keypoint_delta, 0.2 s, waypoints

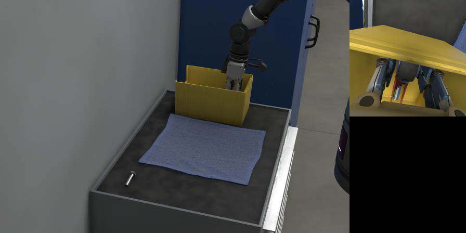R 223 872 1763, -7 100 2, -27 0 -96, 48. Camera 918, 2 47 88, 100 -4 0

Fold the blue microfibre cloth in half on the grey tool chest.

R500493500500501500500501500
